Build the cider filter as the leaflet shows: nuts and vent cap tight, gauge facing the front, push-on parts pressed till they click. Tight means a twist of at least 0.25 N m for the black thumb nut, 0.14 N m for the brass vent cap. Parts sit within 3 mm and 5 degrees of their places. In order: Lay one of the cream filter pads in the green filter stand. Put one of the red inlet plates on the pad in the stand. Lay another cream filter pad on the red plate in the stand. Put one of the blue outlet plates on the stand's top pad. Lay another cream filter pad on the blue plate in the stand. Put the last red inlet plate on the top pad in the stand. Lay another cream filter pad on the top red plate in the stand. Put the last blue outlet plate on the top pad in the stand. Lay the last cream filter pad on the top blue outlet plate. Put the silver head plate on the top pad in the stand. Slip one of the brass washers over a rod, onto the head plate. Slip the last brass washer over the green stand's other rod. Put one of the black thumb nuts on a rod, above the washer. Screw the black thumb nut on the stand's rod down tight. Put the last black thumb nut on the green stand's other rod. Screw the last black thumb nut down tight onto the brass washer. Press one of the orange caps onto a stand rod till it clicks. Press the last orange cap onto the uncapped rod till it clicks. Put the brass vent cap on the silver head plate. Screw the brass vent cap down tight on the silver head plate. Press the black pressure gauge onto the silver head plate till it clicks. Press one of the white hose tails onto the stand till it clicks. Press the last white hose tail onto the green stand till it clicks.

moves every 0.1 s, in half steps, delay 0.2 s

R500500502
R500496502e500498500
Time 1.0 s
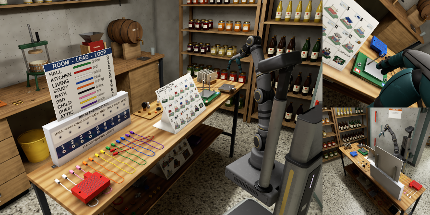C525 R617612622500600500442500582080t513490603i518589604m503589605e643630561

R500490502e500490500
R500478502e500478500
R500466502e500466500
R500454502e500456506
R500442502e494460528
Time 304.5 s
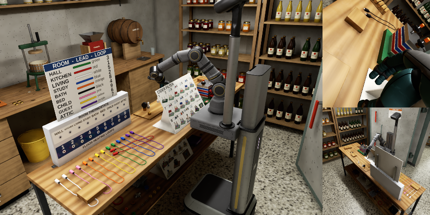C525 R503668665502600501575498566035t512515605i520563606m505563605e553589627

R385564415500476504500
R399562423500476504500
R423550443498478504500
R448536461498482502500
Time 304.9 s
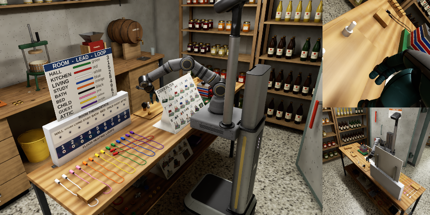C525 R483679650501600501565498576035t512515605i520563606m505563605e540602622

R472520482
R488508494500496502500
hold
hold
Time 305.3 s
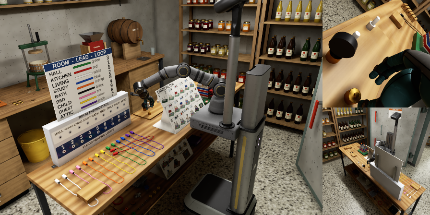C525 R476683644501600500559499581035t512515605i520563606m505563605e536608619

hold
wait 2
R504498504
hold
hold
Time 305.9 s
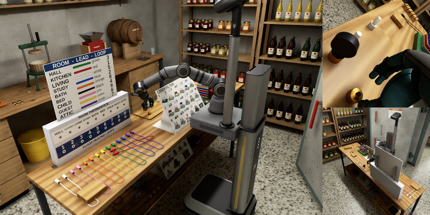C525 R476683644500600500559500581035t512515605i520563606m505563605e536609619

hold
hold
R502512502
R502526502
R502546502
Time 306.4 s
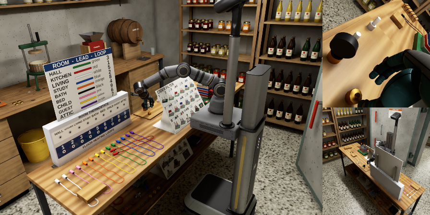C525 R476684645500600500559500581035t512515605i520563606m505563605e536608619

R502556500498498500500
R502552500
R502536502
hold
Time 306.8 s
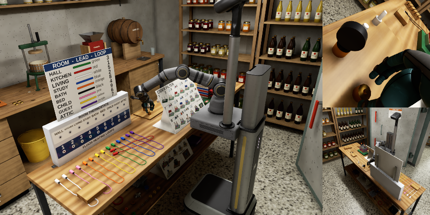C525 R477692644500600500558500581035t512515605i520563606m505563605e535612619

hold
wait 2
Rt500505500i500494500m500495500
hold
Rt500505500i500494500
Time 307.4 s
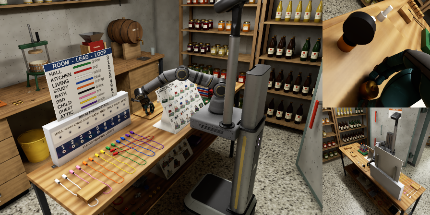C525 R477694645500600500558500581035t512515605i520563606m505563605e534613620

Rt500505500i500493500m500495500
Rt500504500i500494500m500495500
Rt500504500i500493499m500495500
Rt500499500i500499499m500495500
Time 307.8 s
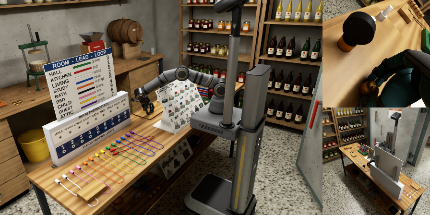C525 R477694645500600500558500581022t512521605i520555606m505557605e534613619

Rm500495500
Rt501503500i500498500m500500499
Rt501510498i499494499m500499499
Rt501516496i499492498m500497498
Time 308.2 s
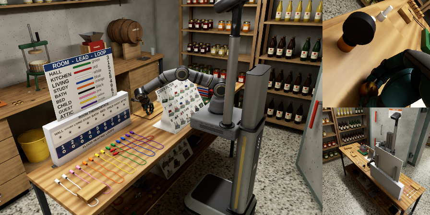C525 R477694645500600500558500581020t512520605i520554605m505553606e534613619

Rt501512497i499494498
Rt502512497i499493498m500495498
Ri499492498
R500496502t502512497
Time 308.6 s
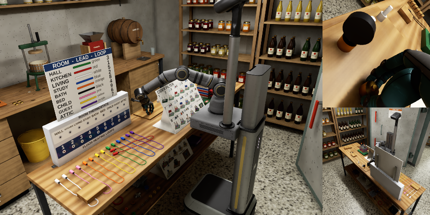C525 R477694645500600500558500581017t512523604i520553606m506553605e534613619

R502492502t502513496m499495498
R508480508i498492497
R520462518
R540442534500502500500t502513496i498491497e534438520
